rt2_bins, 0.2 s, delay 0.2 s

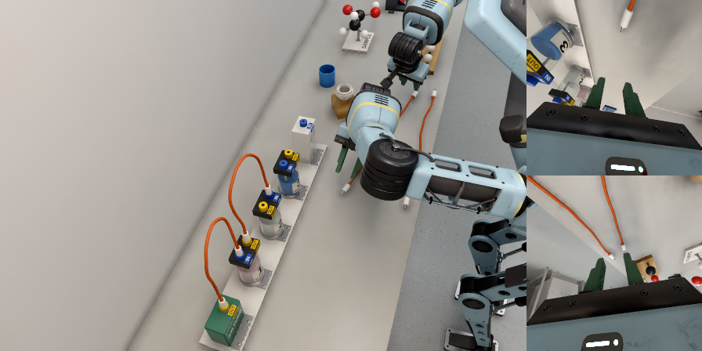R 438 -238 155, -8 -42 -90, 96 -28 5, 33. L 519 151 144, 16 49 -85, -99 10 -13, 33. Base. Camera 292 925 1103, 35 -55 -76, -91 -41 -12

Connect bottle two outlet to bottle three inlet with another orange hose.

0 128 98 110 110 137 132 179 132 116 110 141 135 121 179 128 128 128
